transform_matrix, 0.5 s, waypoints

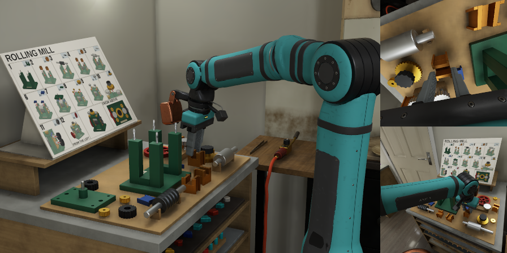R 477 -332 68, 15 -3 -99, 20 98 0, 31. Camera -54 1172 576, 33 -91 -27, -94 -34 0
matrix: -0.969 0.197 0.152 0.477 0.194 0.980 -0.029 -0.332 -0.155 0.001 -0.988 0.068; gripper: 0.031

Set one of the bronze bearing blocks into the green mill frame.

matrix: -0.980 0.125 0.157 0.522 0.124 0.992 -0.018 -0.255 -0.158 0.002 -0.987 0.251; gripper: 0.001
